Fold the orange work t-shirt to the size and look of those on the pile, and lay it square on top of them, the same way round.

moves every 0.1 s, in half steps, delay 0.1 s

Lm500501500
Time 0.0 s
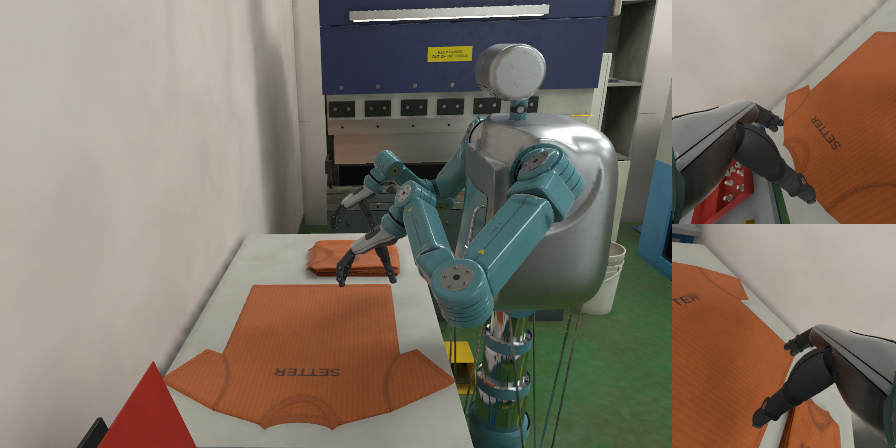C520 R508636601500600500400500502096t515488623i521606624m504606625e579624642 L512632506500600500600500498096t515512623i521394624m504394625e549604436

R490500505t500506501i500494501m500494500 L487500496t500494501i500506501m500506500
R475498515t500511501i500489501m500488500 L470500491t500489501i500511501m500512500
R460496523t500511501i500488501m500488500 L454498488t500488501i500512501m500512500
R452496529t500512500i500488500m500488500 L443498485t500487500i500512500m500512500
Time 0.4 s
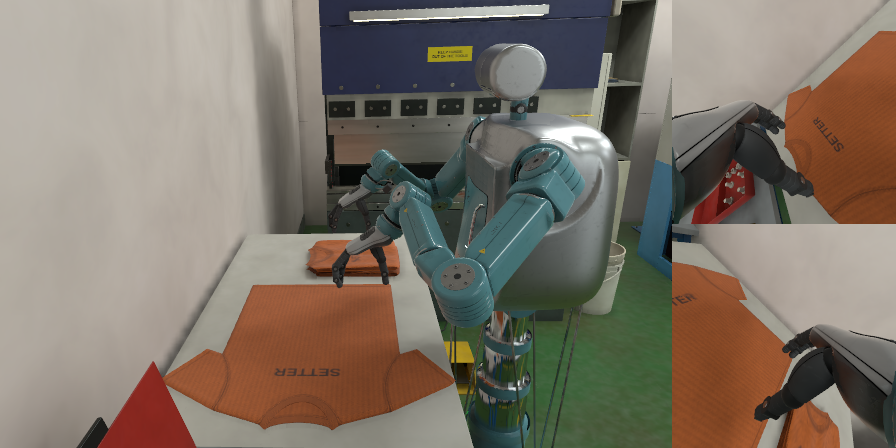C520 R503635604500600500400500502083t515498624i521595626m504596625e577623643 L507631505500600500600500498082t515502624i521405626m504404625e549603436

R445494533t500509500i500494500m500493500 L436498481i500507500m500507500
R441494535t500509500i500496500m500497500 L430498482t500491500i500505500m500503500
R435494538t500502500m500498500 L426498480t500498500i500501500m500502500
R432494541500502500500t500503500 L421498479501502501500t500497500i500501500
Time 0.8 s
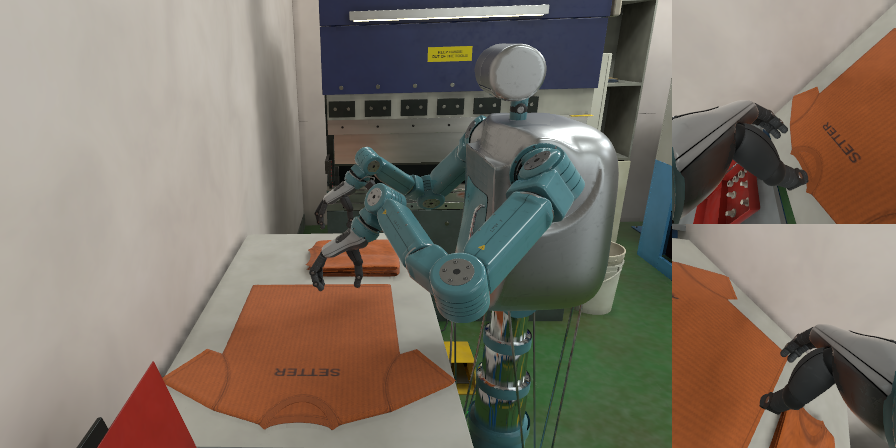C520 R488634612501600500400501502066t515508624i521588626m504589625e570620643 L490631500501600500600499498065t515492624i521413626m504411625e547601436

R431492542t501513500i500491500m500495500 L417496478t500487500i500508500m500505500
R429492541t500502500i500498500m500497500 L414498478t500499500i500502500m500503500e481482512
R428492543t500504500i500498500m500497500 L414498478t500495500i500503500m500503500
R427494544t499495500i500502500 L413498477t500506500i500498500m500501500
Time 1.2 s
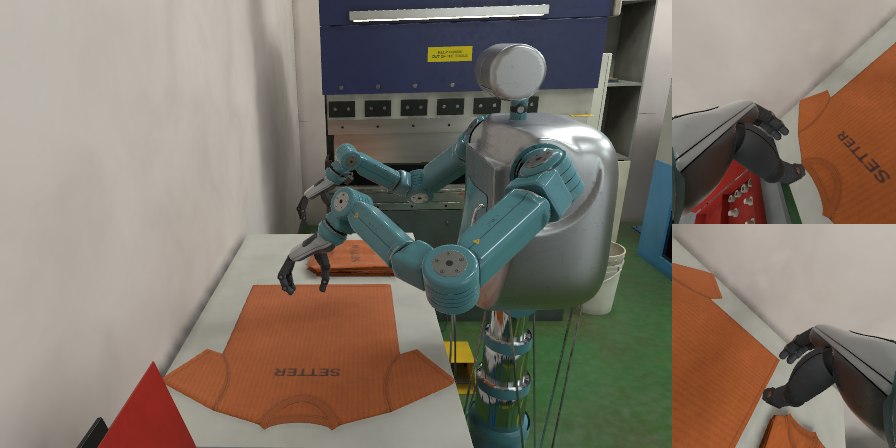C520 R473632621501600500400501503057t515513625i521584626m504585625e561614641 L471631495501600500600499497056t515486625i521417626m504415625e543597439

R428494543 L414498478499502501500
R429494541500502503500t500496500 L417498478
R431492540 L420498478
R435492538 L423498480
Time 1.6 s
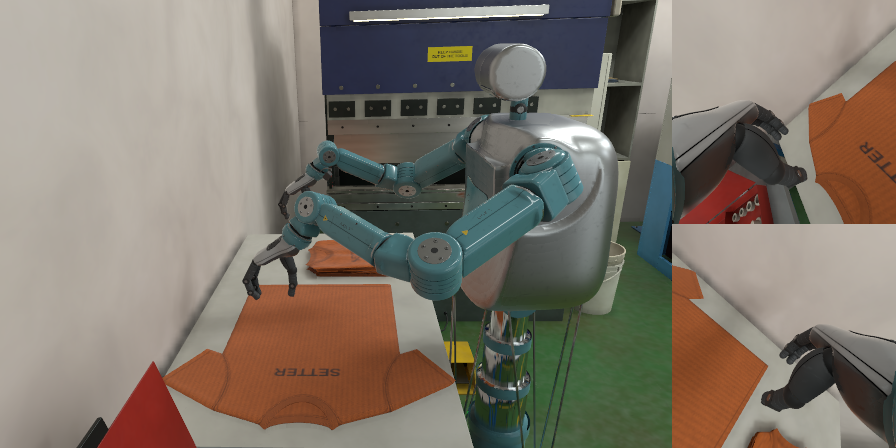C520 R458631630501600499400501504060t515509625i521585626m504585625e551607637 L453630490501600500600499496060t515491625i521416626m504415625e537594446

R439494536 L429498483
R445496533 L434498483
R452496529 L441498484
R456496524 L451498488
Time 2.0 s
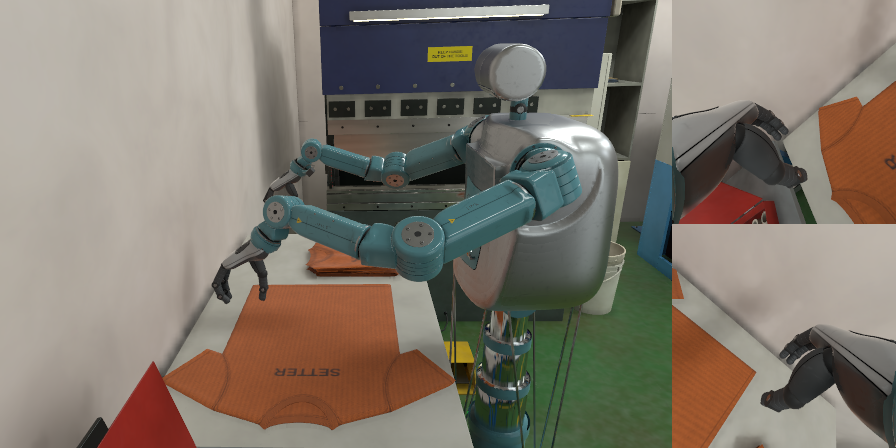C520 R446630637501600499400501504061t515509625i521585626m504585625e541596633 L440630486501600500600499496060t515491625i521416626m504415625e531589455

R471496517 L466498493
R488498508
hold
hold
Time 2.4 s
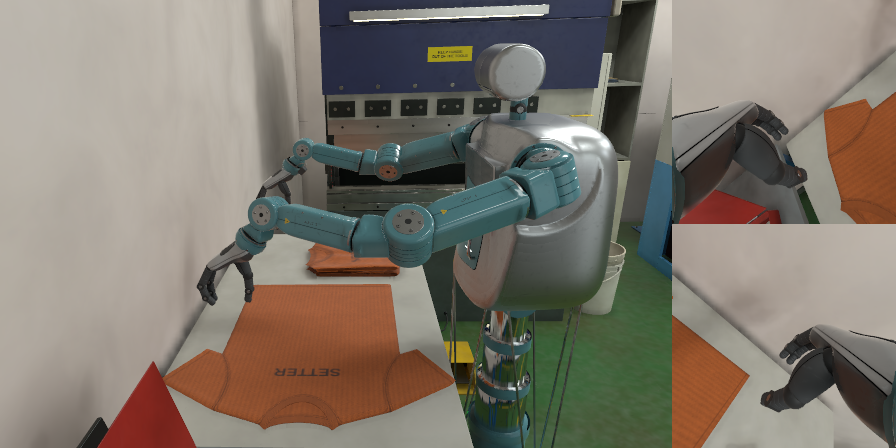C520 R443630639500600500400500504061t515509625i521585626m504585625e538591630 L437630485500600500600500496060t515491625i521416626m504415625e529587460

hold
R499506499 L500506500
R499516499e499520499 L500518500e500524500
R500532500e497540497 L499532499e500548503
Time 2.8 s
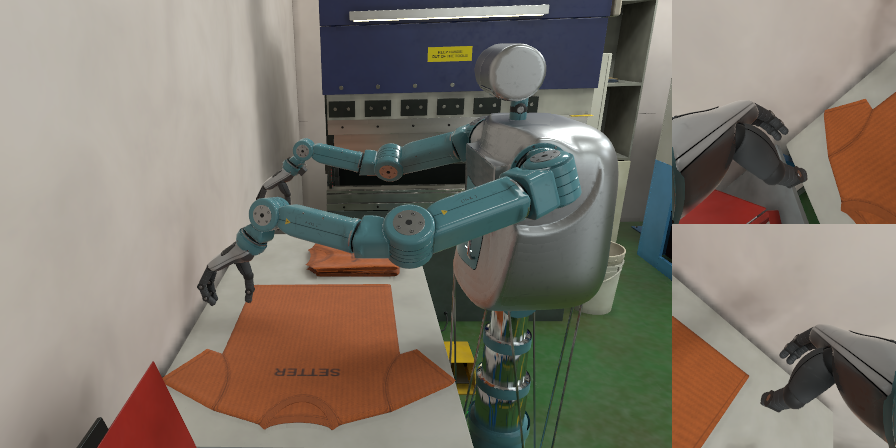C520 R443632638500600500400500504061t515509625i521585626m504585625e538593630 L437632485500600500600500496060t515491625i521416626m504415625e529588460

R500546500e497554497 L500546500e499562504
R497554500e499554499 L499554501500502500500e500564506
R500550500501500499500e497552500 L499550501e499560504
R501542501e497552503 L500542500500500500500e497556500
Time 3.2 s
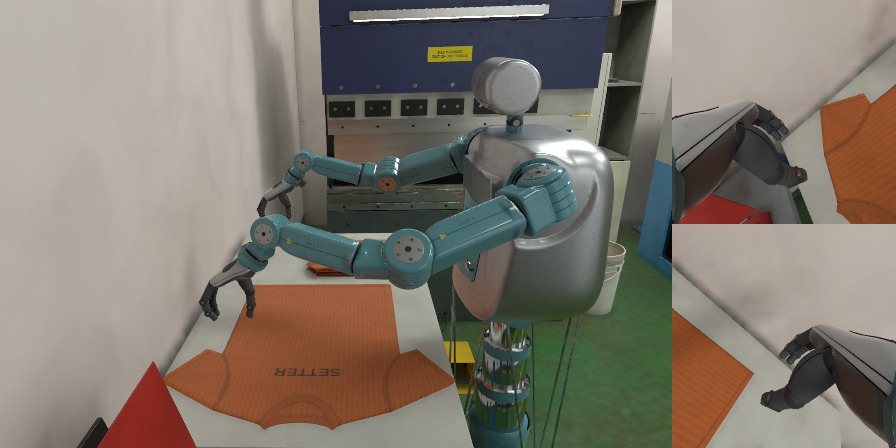C520 R443643638500600500400500504061t515509625i521585626m504585625e537604630 L437643485500600500600500495060t515491625i521416626m504415625e529602461

R500542500e497554503 L500542500e497556500
R500542500e497554503 L499542499e497556500
R500540500e497554503 L500542500e497556500
R501540501e499552504 L500540500e496554499
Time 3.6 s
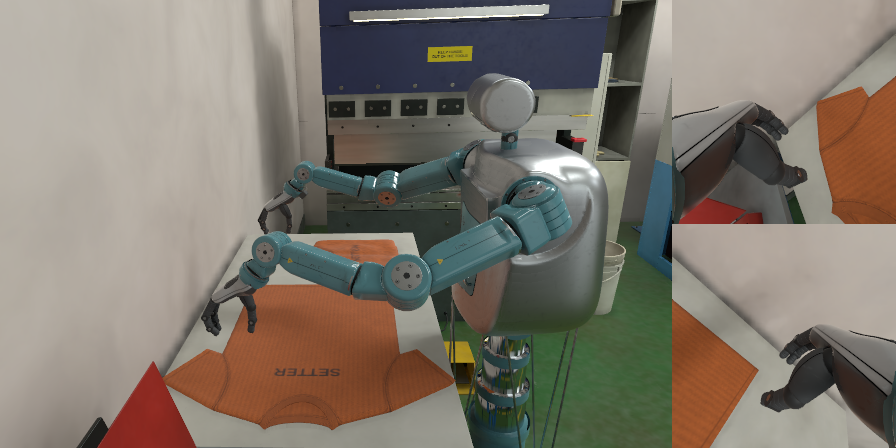C520 R443651638500600500400500504061t515509625i521585626m504585625e537616630 L437651485500600500600500496060t515491625i521416626m504415625e528614460

R500542500e499552504 L500540500e497554500
R500538500e497552503 L500538500e497556500
R500530500e496552504 L500532500e496556502
R500518500e496540504 L501518499e496546502
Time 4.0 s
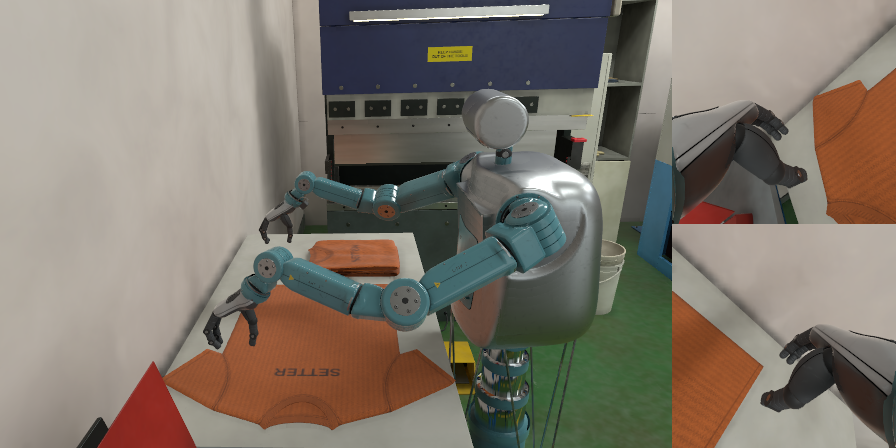C520 R443659639500600500400500504061t515509625i521585626m504585625e536627631 L437659485500600500600500496060t515491625i521416626m504415625e528626460

Re499520501 Le499524504
R500498500 L501498501
hold
hold
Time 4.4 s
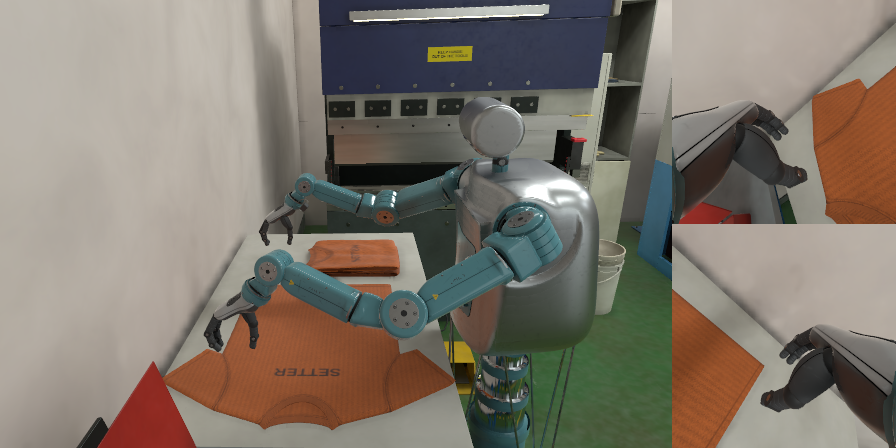C520 R443659639500600500400500504061t515509625i521585626m504585625e536630631 L437659485500600500600500496060t515491625i521416626m504415625e527629461

hold
R500504500 L500504500
R500516500e500518500 L500516500e500520506
R500534500e499540499 L499534499e498544509
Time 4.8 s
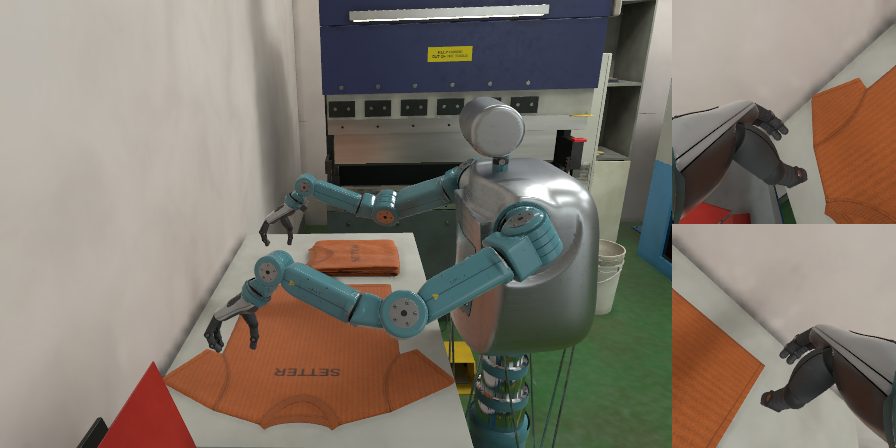C520 R443661639500600500400500504061t515509625i521585626m504585625e536631631 L437661485500600500600500496060t515491625i521416626m504415625e527631461

R499550499e497556500 L497550500e498560509
R497556500e497558500 L497554500e498564509
R500548500e497556503 L501548501e497560506
R500540500e496552504 L501542501e496556504
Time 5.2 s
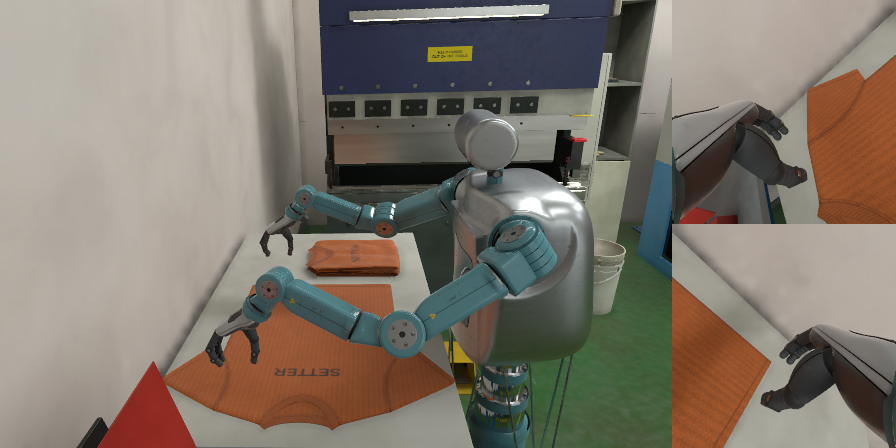C520 R443672638501600500400501504061t515509625i521585626m504585625e535643631 L437672485500600500600500496060t515491625i521416626m504415625e527644463

R500536500e497552506 L499536499e494554503
R500528500e495550506 L500528500e492552503
R501510501e496532504 L501510499e493534505
Re499510501
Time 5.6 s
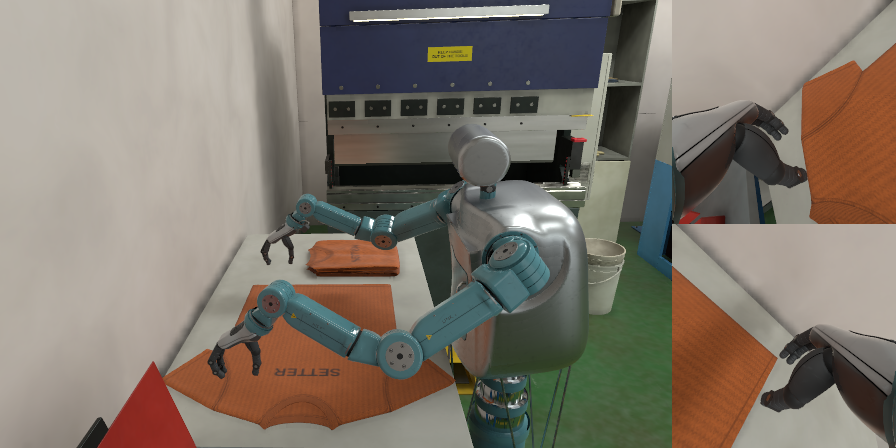C520 R443677638500600500400500504061t515509625i521585626m504585625e534653632 L437677485500600500600500496060t515491625i521416626m504415625e526655464

hold
R501502499 L501502501
hold
R500504500 L499504501
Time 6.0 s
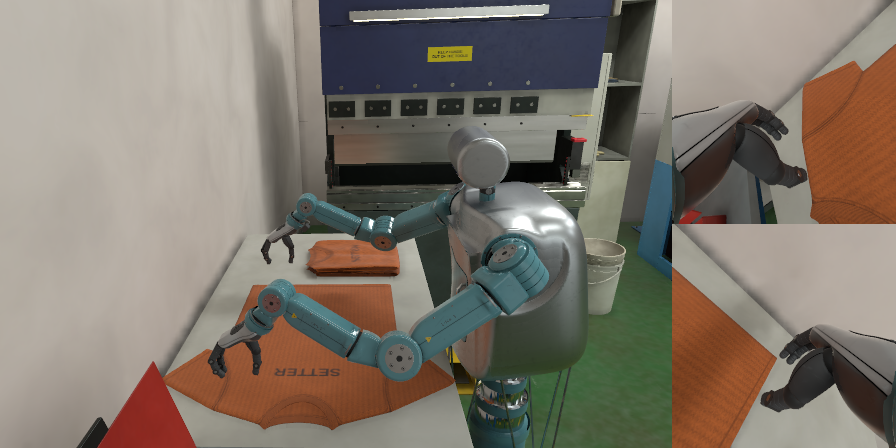C520 R443677638500600500400500504061t515509625i521585626m504585625e534653632 L437677485500600500600500496060t515491625i521416626m504415625e526654464

R500514500 L500514500
R500528500 L500526500
R500540500 L500540500
R500546500499502501500 L499548501
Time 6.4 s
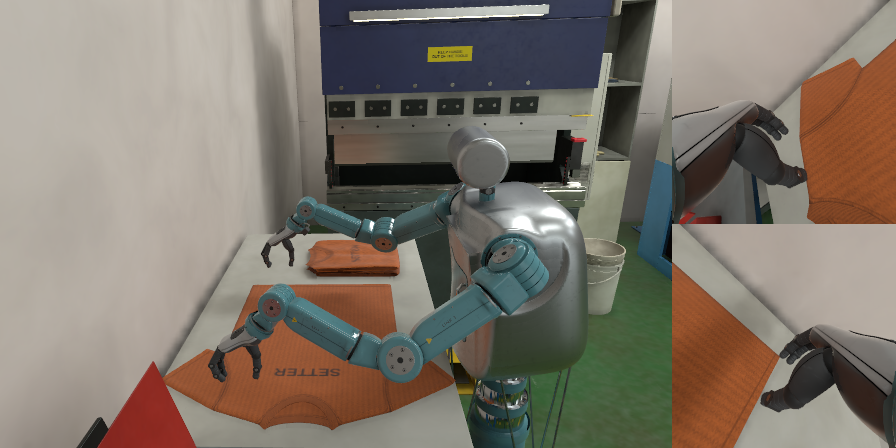C520 R443682638501600500400501504061t515509625i521585626m504585625e535654632 L437682485500600500600500496060t515491625i521416626m504415625e527656464

R500550500 L499550501
R500550500 L500548500
R499544499 L500544500
R500536500 L500536500
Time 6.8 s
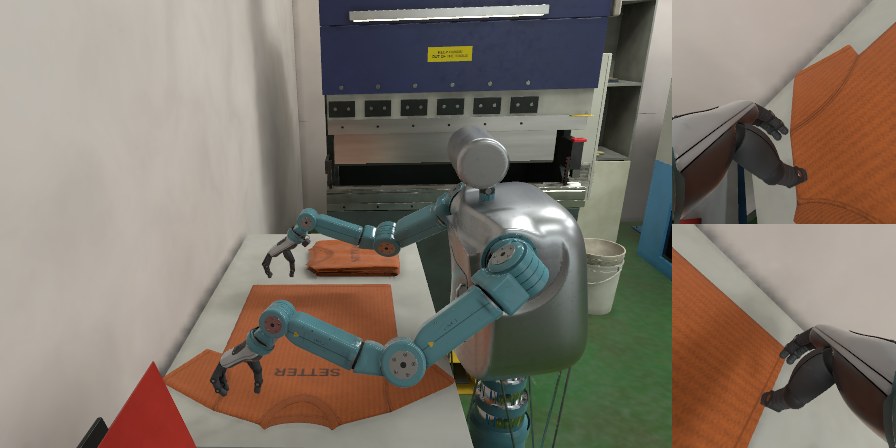C520 R443693638500600499400500505061t515509625i521585626m504585625e537658631 L437693486500600500600500496060t515491625i521416626m504415625e529659465

R500522500 L500522500
hold
hold
R500512500 L500512500
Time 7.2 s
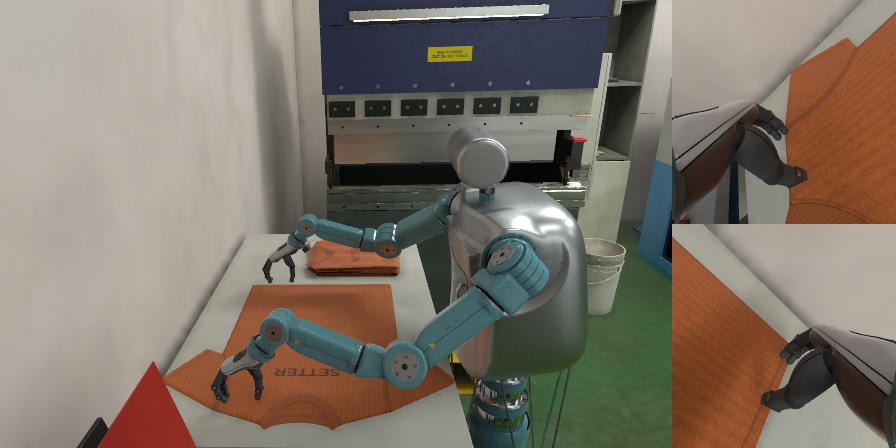C520 R443695638500600499400500505061t515509625i521585626m504585625e538658630 L437695486500600500600500496060t515491625i521416626m504415625e529660465

R500522500 L500524500
R500526500 L500526500
R500522500 L501522499
R501516499 L500516500
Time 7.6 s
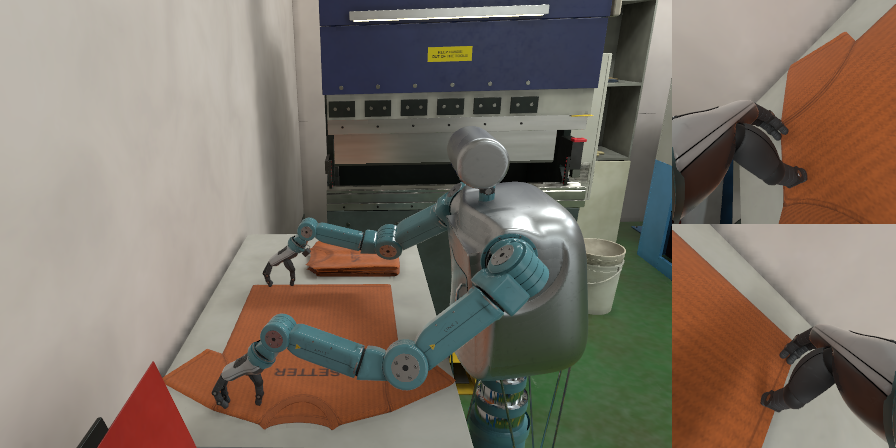C520 R443700638500600499400500505061t515509625i521585626m504585625e538659630 L437700485500600500600500496060t515491625i521416626m504415625e530661466

R500512500 L500512500
R500508500 L500508500
R500506500 L500506500
R500506500 L500504500
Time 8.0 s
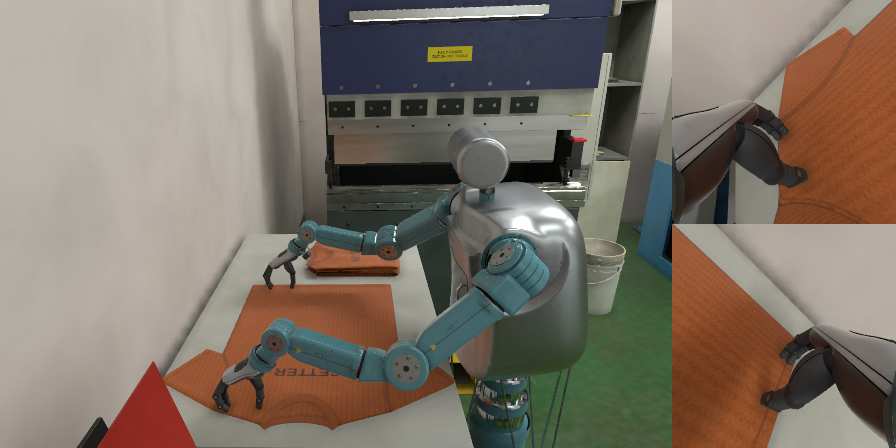C520 R443701638500600500400500505061t515509625i521585626m504584625e538660629 L437702485500600500600500496060t515491625i521415626m504415625e530662466

R500506500 L500504500
hold
Ri500500499
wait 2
R500508500t500503500i500497500m500498500 L500506500t500498500i500502500m500503500
Rt500505500i500494501m500495500 Lt500495500i500504500m500505500
Li500504500m500505500
Ri500495500m500495500 L500508500i500505500m500505500
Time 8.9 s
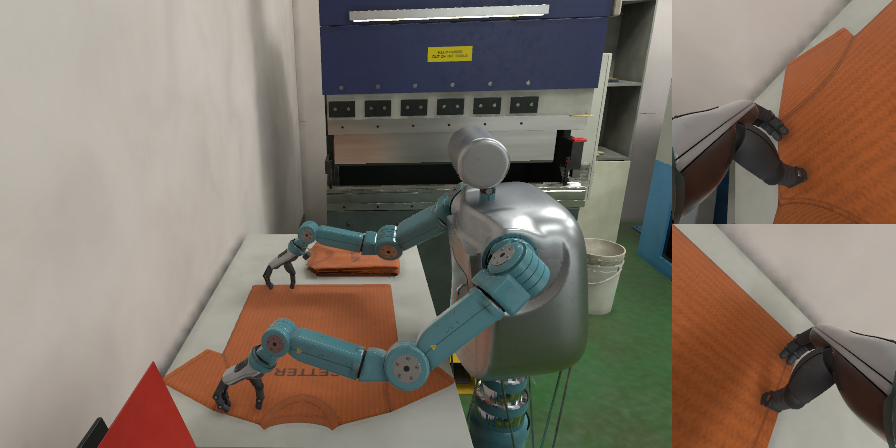C520 R443701638499600500400499505056t515510625i521581625m504581625e538660629 L437702485500600500600500496056t515489625i521417626m504419625e530662466

Rt500504500i500495500m500495500 Lt500496500i500505500m500505500
Rt500504500i500495500m500495500 Lt500496500i500505500m500505500
Rt500505500i500495500m500495500 Lt500496500i500505500m500505500
Rt500505500i500494500m500496500 Lt500495500i500506500m500505500
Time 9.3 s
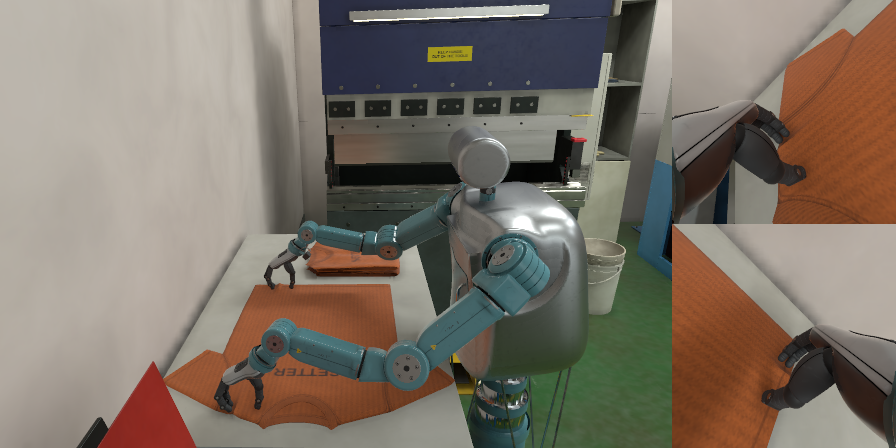C520 R443701638500600499400500505047t515513625i521575626m504575625e538660629 L437702486500600500600500496048t515487625i521423626m504425625e530662466

Rt500505500i500494500m500496501 Li500506500m500505500
Rt500505500i500494500m500496501 Lt500495500i500506500m500505500
Rt500505500i500494500m500495500 Lt500495500i500506500m500505500
Rt500506500i500494500m500495500 Lt500494500i500506500m500505500
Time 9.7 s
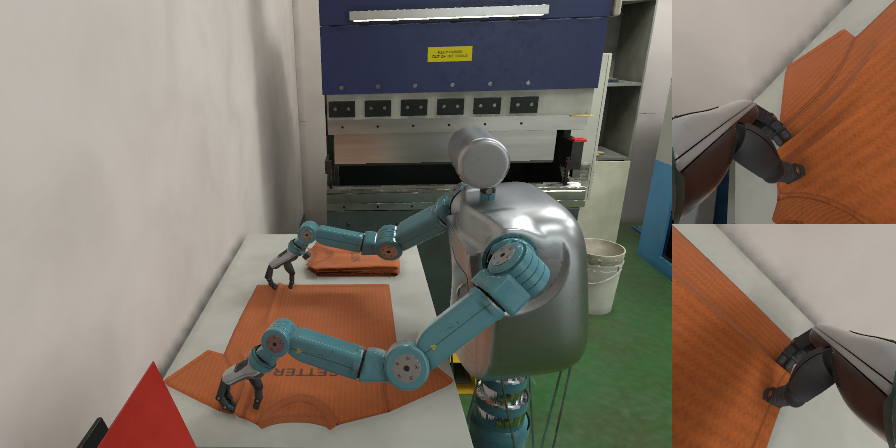C520 R443701638499600499400499505039t515516625i521569626m504570625e538660629 L437702486500600500600500496040t515484625i521429626m504430625e530662466

Rt500506500i500494500m500495500 Lt500494500i500506500m500505500
R501510501t500506500i500494500m500495500 Lt500494500i500506500m500505500
Rt500506500i500493500m500495500 L500508500t500494500i500506500m500505500
Rt500507499i500493499m500495500 Lt500493500i500507500m500505500
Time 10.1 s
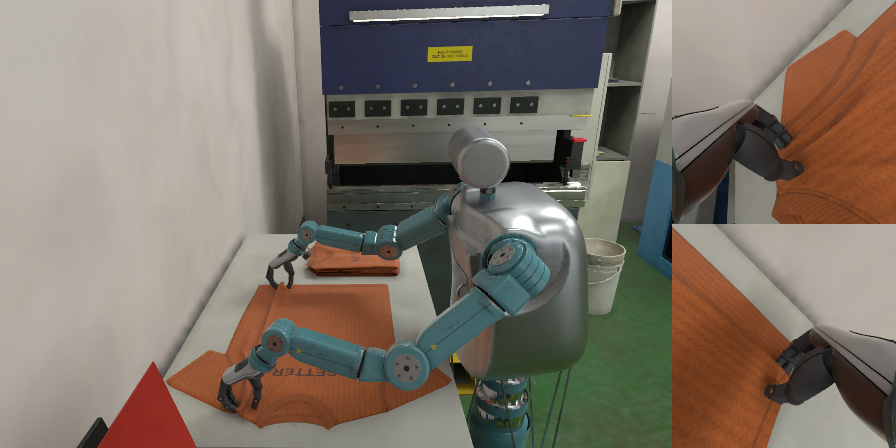C520 R443701638499600499400499505026t516521625i521561626m504563625e538660629 L437701486500600500600500496028t515479625i521436626m504437625e530662466

Rt500507499i500493499m500495500 Lt500493500i500507500m500505500
Rt500507499i500494499m500495500 Lt500493500i500507500m500505500
Ri500495500m500496500 Lt500492499i500507499m500505500
Rt499504500i500496500m500496500 Lt500492499i500508499m500505500
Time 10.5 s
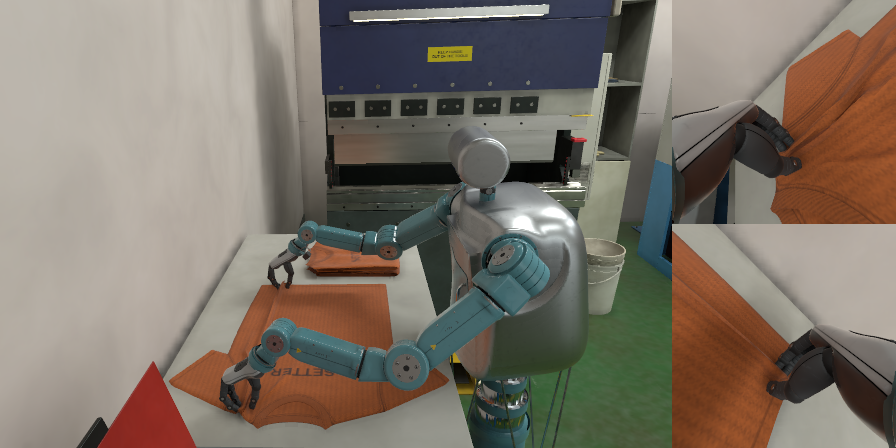C520 R443701638500600499400500505014t516527624i521555625m504557625e538660629 L437701486500600500600500496016t515474625i521443626m504442626e530662466

Rt499504500i500495500m500496500 Lt500492499i500507499m500505500
Rt499505500i500495499m500496500 Li500506499m500505500
Rt500505500i500495499m500496500 Lt500494500i500505499m500506500
Rt500505500m500496500 Lt500498500m500506500
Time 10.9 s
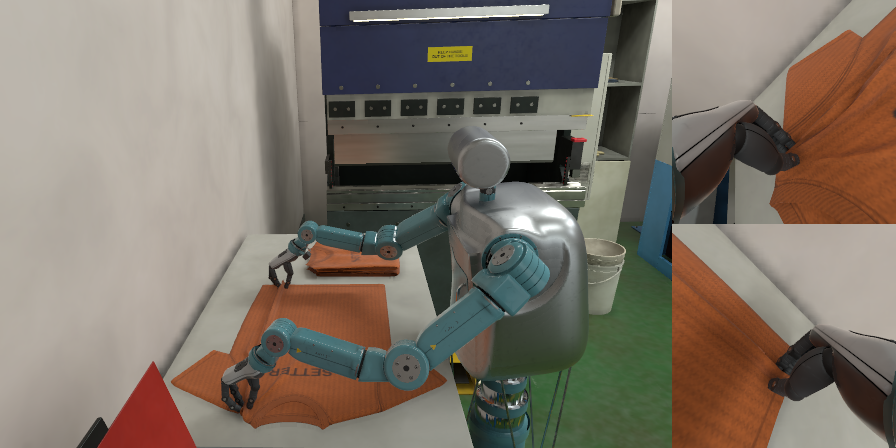C520 R443701638499600499400499505005t515531624i521549625m504552625e538660629 L437701486500600500600500496006t515469625i521449626m504447626e530662466

Rt500506500m500496500 Lt500495499m500502499
Rt500501500m500496500 Lt501482495i498511496m500506497
Rt500510498i499494498m500498499 Lt502471489i497517492m500509494
Rt502522493i498486494m500494497 Lt503465485i497521489m501511493
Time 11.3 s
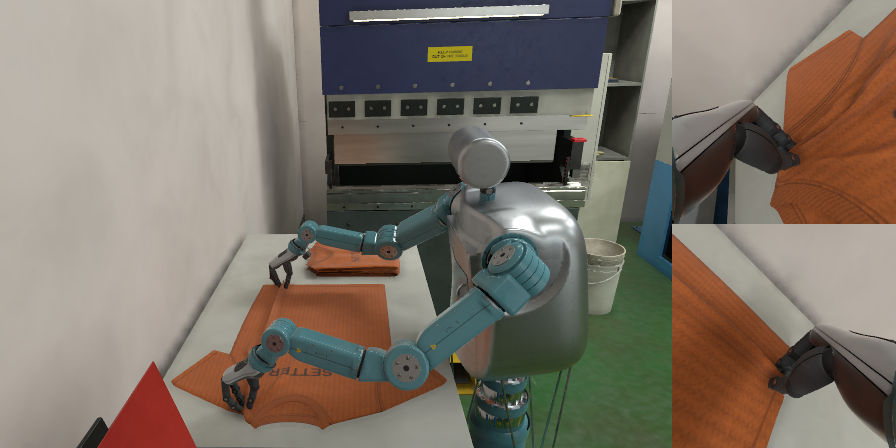C520 R443701638500600499400500505003t515531625i522549625m504549626e538660629 L437701486500600500600500496003t515468625i521452625m504450626e530662466

Rt503532487i497480490m500491495 Lm501511494
R500510500t504533486i498479490m501491495
Ri499479489
Rm502491495 Lm502511494
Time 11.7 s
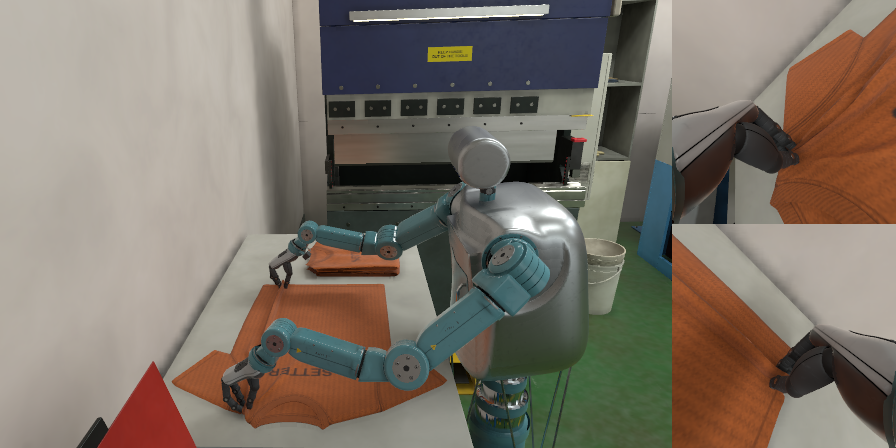C520 R443701638500600499400500505000t515533625i521548625m505549625e538660629 L437702486500600500600500496001t515467625i521451625m502451625e530662466

hold
hold
R501498499501500501500 L501496499500500503500
R501484499500500503500 L501484499
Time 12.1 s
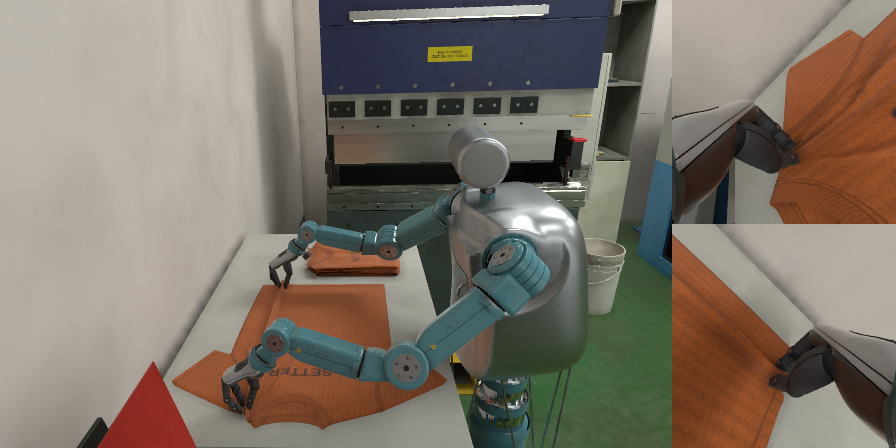C520 R443701638499600500400499505000t516533625i522548625m506549625e538660629 L437701486500600500600500495001t515467625i521451625m502451625e531662466

R501470501500500506500 L499470499500498506500
R501460501500500506500t503533486 L500460500500498506500
R501456501500500506500 L501456499500500506500
R500454500500500506500 L501452499500500506500
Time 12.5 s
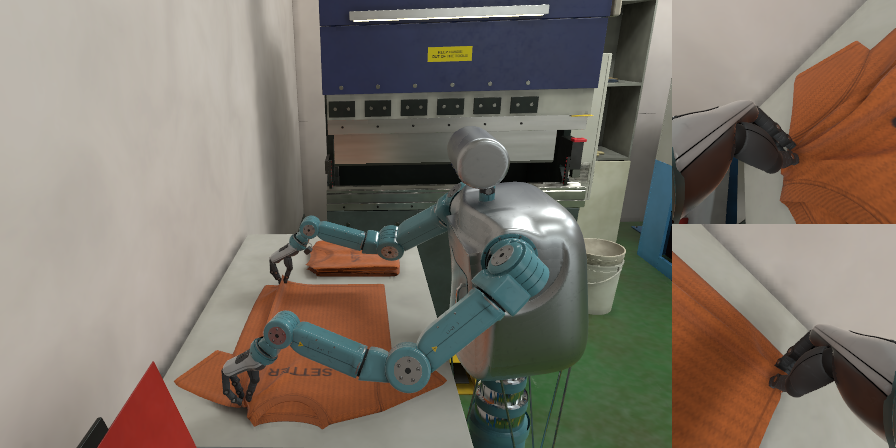C520 R443693638495600500400495505000t516534625i522549625m506549625e540660631 L437694486496600500600504496001t515467625i521451625m502451625e531662464

R500452500500500506500m499490494 L501450499500500508500
R501448501500500508500 L501448501500500508500
R501446501500500508500 L501448501500500506500
R501448501500500508500 L500446500500500506500
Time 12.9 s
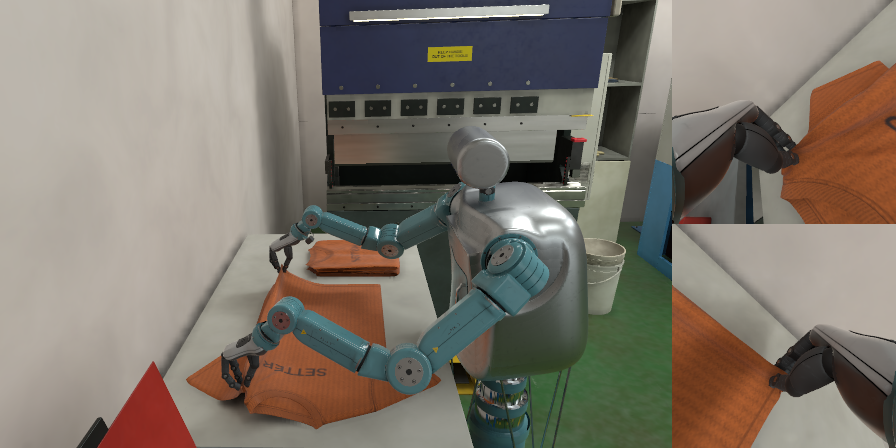C520 R443682638490599500401490505000t516534625i522549625m507549625e540660633 L437682486490600500599510496001t515467625i521451625m502451625e530661463

R500448500500500506500 L501446499500500508500
R501448499500500506500 L501448499500500508500
R501448499499500507500 L501452499500500506500
R500452500499500507500 L500454500500500506500
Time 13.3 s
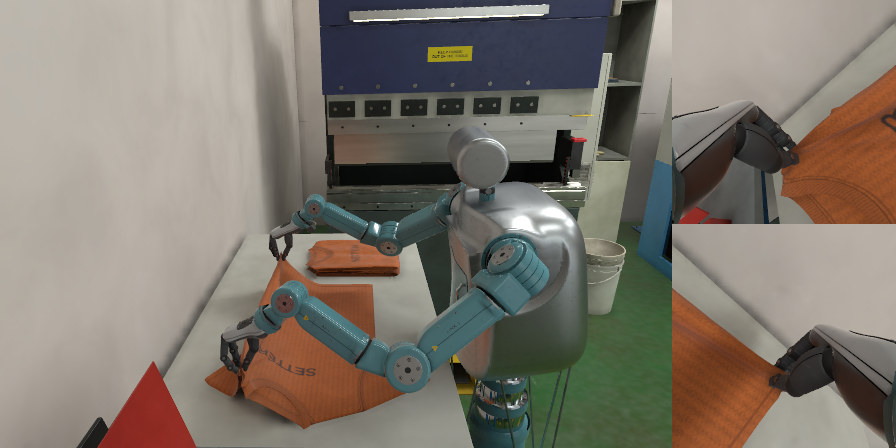C520 R443671638484599500401484505000t516534625i522549625m507549625e539658634 L437671485485599501599515496001t515467625i521451625m502451625e529659462

R501456501500500506500 L500456500500500506500
R501460501502500507500 L500460500500500506500
R500466500 L501464501500502506500
R500472500500500503500 L501472501500500506500
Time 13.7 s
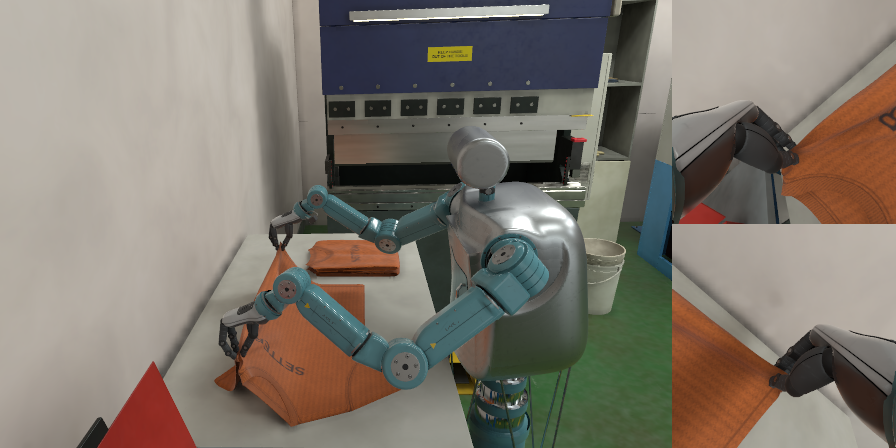C520 R443661638480598501402480505000t516534625i522549625m507549625e539656635 L437661486480598501598520496001t515467625i521451625m502451625e528657461

R500484500 L500484500500500503500
hold
hold
hold
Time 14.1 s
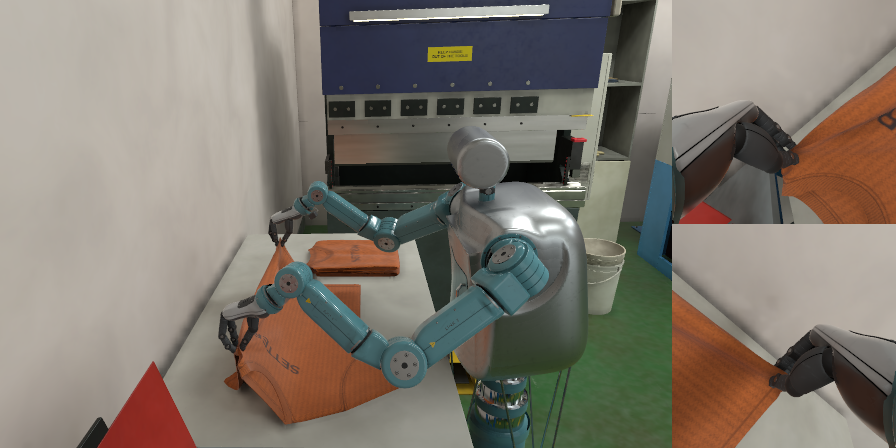C520 R443660638480598501402480505000t516534625i522549625m507549625e538655635 L437660486479598501598521496001t515467625i521451625m502451625e527656461

hold
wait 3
R497488500500500506500 L497488500500500503500
R494476500500500508500 L493476499500500508500
R493468502500500508500 L492466500500500511500
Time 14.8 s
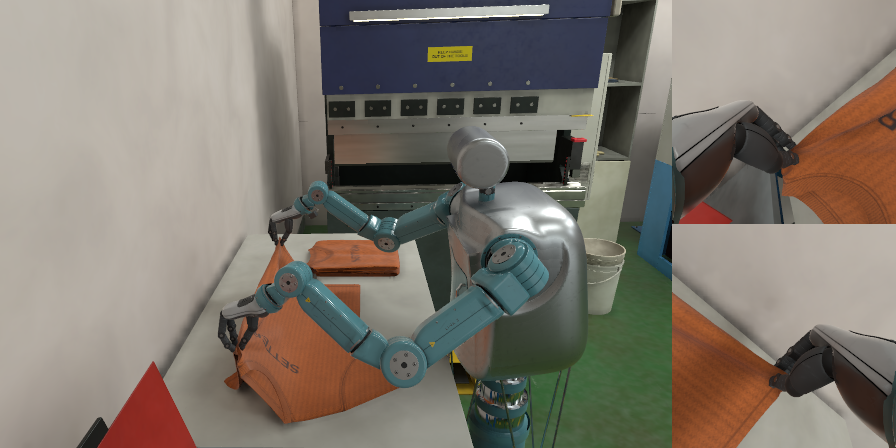C520 R443658638477597501403477505000t516534625i522549625m507549625e538655636 L436658486477597501597523496001t515467625i521451625m502451625e527656461

R490464502500500511500 L490464499500500511500
R489460500501500514500 L489460500500500511500
R487456499501500514500 L489456500501500514500
R486452501501500514500 L487452502502500515500
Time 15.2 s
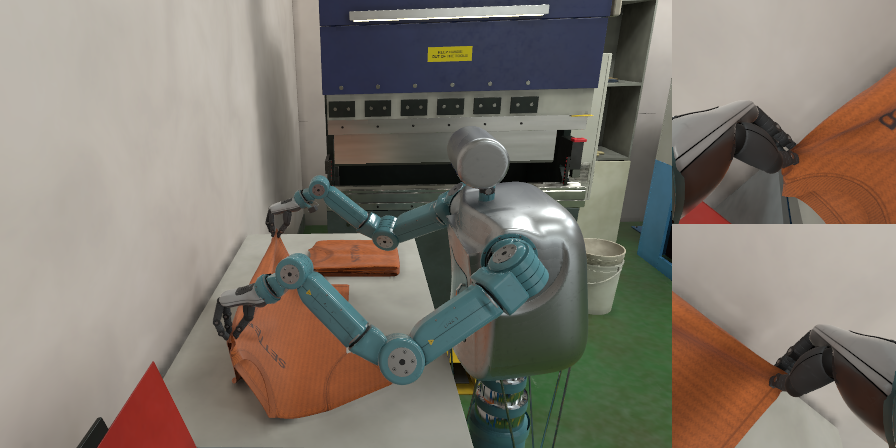C520 R440649638468595501405468505000t516534625i522549625m507549625e537653636 L433649486468595501595532496001t515467625i521451625m502451625e526654461

R486450501502500515500 L486450501502500515500
R486452501502500515500 L486450501499500516500
R486448501501498517500 L486450501501500517500
R486448501501500517500 L486448501501500517500
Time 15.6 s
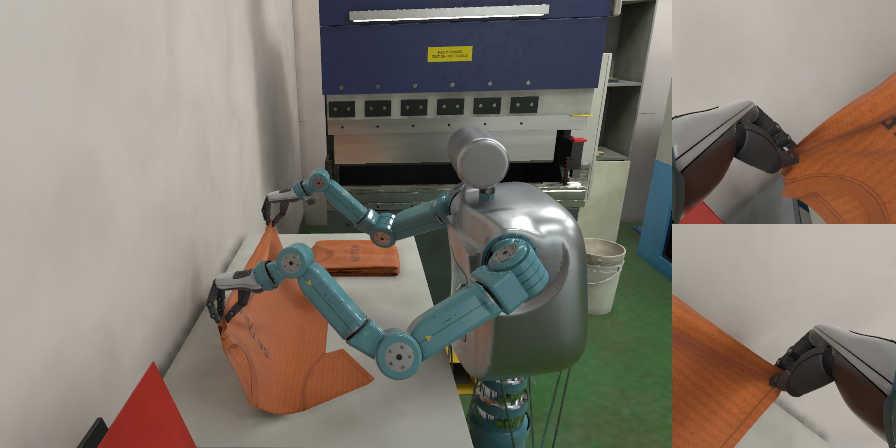C520 R436638638457590502410457504000t516534625i522549625m507549625e535650635 L430638486457590502590543496001t515467625i522451625m502451625e524651461

R485448502501500517500 L486448501501500517500
R485450502501500517500 L486450501501500517500
R487452502501500514500 L486452501502500515500
R489454500501500514500 L486454501501500514500
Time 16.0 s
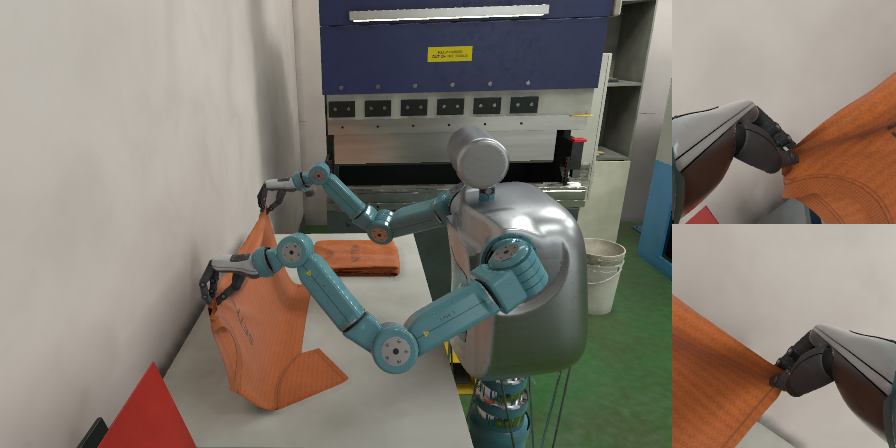C520 R433627639447585502415447504000t516534625i522549625m507549625e532647635 L426627486447585503585553497001t515467625i522451625m502451626e522647462

R486456501501500514500 L487454499501500514500
R487458502501500514500 L489460500501500514500
R489462500502500513500 L490462499501500514500
R492468500500500511500 L492466500500500511500
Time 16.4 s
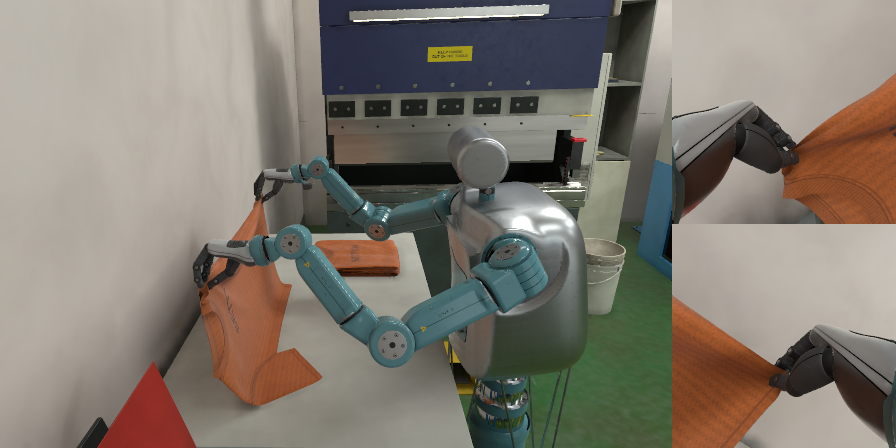C520 R429617639438578503422438504000t516534625i522549625m507549625e530644634 L423617486438578503578562497001t515467625i522451625m502451626e521644463

R494474500500500508500 L493472499500500508500
R496484502500500506500 L494484500
hold
hold
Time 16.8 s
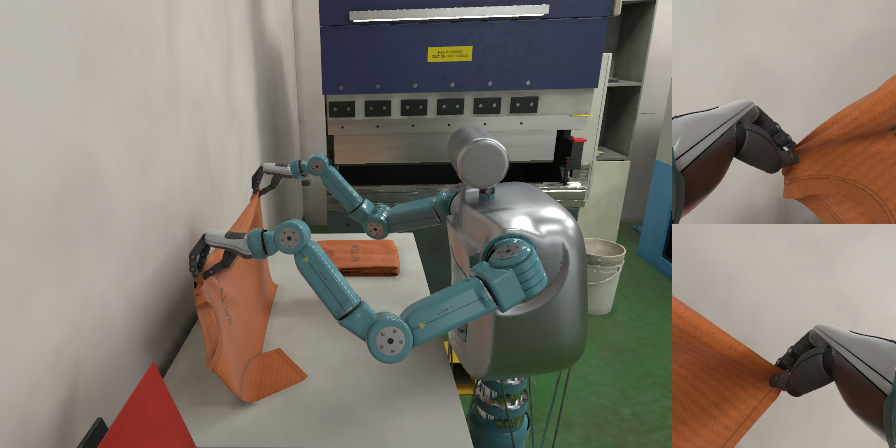C520 R429614639435576502424435504000t516534625i522549625m507549625e530643634 L422614486436577503577564497001t515467625i522451625m502451626e520643463

hold
hold
hold
hold
